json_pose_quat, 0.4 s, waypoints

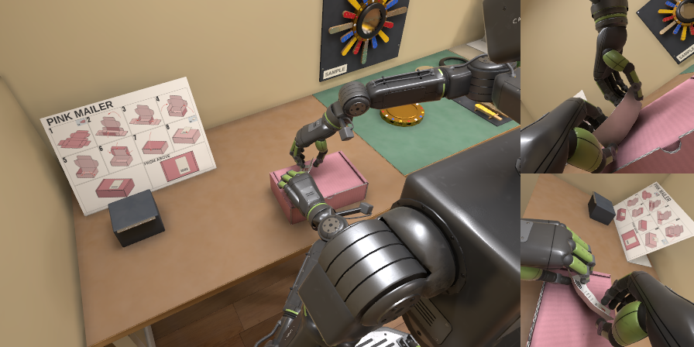R 503 23 114, -2 -2 -100, 54 84 -3, 22, tips 15 32 123, 21 67 125, 4 69 125, -13 69 122, -27 71 109. L 458 91 87, 70 -1 -71, -71 0 -70, 17, tips 15 -34 123, 21 -66 125, 4 -66 125, -13 -67 121, -27 -69 109. Base. Camera -115 400 786, 67 -25 -70, -41 -91 -8
{"right": {"position": [0.503, 0.023, 0.114], "rotation": [0.007, -0.281, -0.960, 0.014], "gripper": 0.022, "thumb": [0.015, 0.032, 0.123], "index": [0.021, 0.067, 0.125], "middle": [0.004, 0.069, 0.125], "ring": [-0.013, 0.069, 0.122], "little": [-0.027, 0.071, 0.109]}, "left": {"position": [0.458, 0.091, 0.087], "rotation": [0.262, -0.653, 0.656, -0.272], "gripper": 0.017, "thumb": [0.015, -0.034, 0.123], "index": [0.021, -0.066, 0.125], "middle": [0.004, -0.066, 0.125], "ring": [-0.013, -0.067, 0.121], "little": [-0.027, -0.069, 0.109]}, "base": [0.000, 0.000, 0.000]}

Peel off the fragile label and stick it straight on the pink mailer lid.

{"right": {"position": [0.488, 0.039, 0.116], "rotation": [-0.006, -0.383, -0.924, -0.022], "gripper": 0.029, "thumb": [0.015, 0.025, 0.124], "index": [0.021, 0.069, 0.125], "middle": [0.004, 0.069, 0.126], "ring": [-0.013, 0.070, 0.122]}, "left": {"position": [0.458, 0.091, 0.076], "rotation": [0.259, -0.655, 0.658, -0.265], "gripper": 0.049, "thumb": [0.016, -0.002, 0.126], "middle": [0.005, -0.066, 0.126], "little": [-0.028, -0.068, 0.109]}}
